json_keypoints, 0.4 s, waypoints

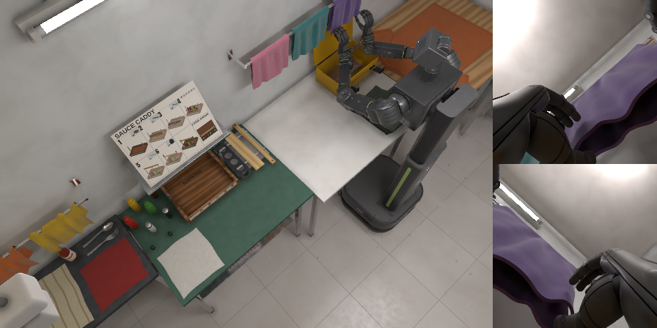R 623 -228 388, 87 0 50, -50 0 87, 40, tips 12 13 105, 18 66 105, 4 65 105, -11 66 102, -23 67 92. L 628 -63 387, 87 -1 49, 49 0 -87, 40, tips 13 -13 104, 18 -65 105, 3 -66 105, -10 -66 102, -23 -68 91. Base. Camera -362 1220 1821, 42 -24 -87, -64 -76 -10
{"right": {"points": [519.0, -228.0, 327.9, 637.9, -228.1, 361.8, 607.9, -228.1, 414.0], "thumb": [12.1, 12.8, 104.5], "index": [17.7, 65.7, 105.3], "middle": [3.7, 65.5, 104.9], "ring": [-10.7, 65.9, 101.9], "little": [-23.3, 67.2, 91.6]}, "left": {"points": [523.4, -62.0, 328.0, 642.5, -63.0, 361.3, 612.9, -63.0, 413.3], "thumb": [12.8, -13.0, 104.1], "index": [17.6, -65.3, 105.4], "middle": [3.2, -65.6, 105.1], "ring": [-10.2, -65.8, 102.3], "little": [-23.0, -67.6, 91.4]}, "base": [0.0, 0.0, 0.000]}

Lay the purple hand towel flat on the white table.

{"right": {"points": [518.4, -228.0, 347.6, 637.3, -228.1, 381.6, 607.3, -228.1, 433.6], "thumb": [12.1, 13.6, 104.6], "index": [18.1, 66.0, 105.8], "ring": [-10.5, 66.1, 102.0], "little": [-23.2, 67.2, 91.6]}, "left": {"points": [523.5, -61.5, 347.8, 642.6, -62.5, 381.2, 612.9, -62.4, 433.3], "thumb": [12.6, -12.5, 104.2], "index": [17.5, -65.8, 105.4], "ring": [-10.2, -65.9, 102.3], "little": [-22.9, -67.8, 91.4]}, "base": [0.2, -0.1, 0.000]}
